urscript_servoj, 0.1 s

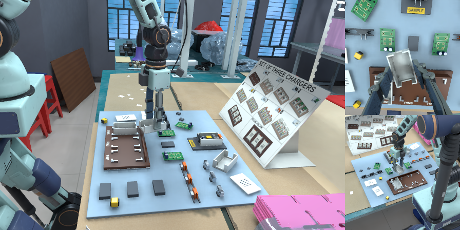R joints -4 32 8 119 -9 29 3, 441 83 96, 1 0 -100, 28 -96 0, 49. Torso joints 349. Base. Camera 290 -722 489, 24 88 -41, 97 -23 8
servoj([-0.0766, 0.5503, 0.1455, 2.0839, -0.1593, 0.5088, 0.0571])
rq_move(164)
set_torso([0.349])
set_base([0.000, 0.000, 0.0000])

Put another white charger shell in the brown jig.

servoj([-0.1113, 0.4715, 0.0886, 2.2566, -0.1036, 0.4210, 0.2149])
rq_move(171)
